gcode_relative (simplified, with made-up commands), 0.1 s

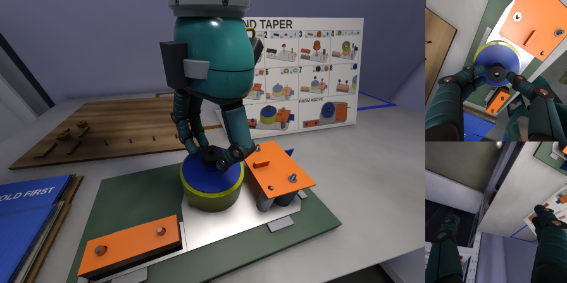R 344 -250 275, 32 -12 -94, 35 94 0, 126, tips 0 -75 146, 12 74 147, -12 74 147. L 311 113 112, 0 2 -100, -33 -94 -2, 35, tips 0 27 146, 12 -26 147, -12 -25 146. Base. Head 28 40. Camera 183 40 254, 68 36 -64, 47 -88 0

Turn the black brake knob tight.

T2 G91 G1 X0.2 Y-0.3 Z-0.1 A0.0 B0.0 C12.3 S35.3
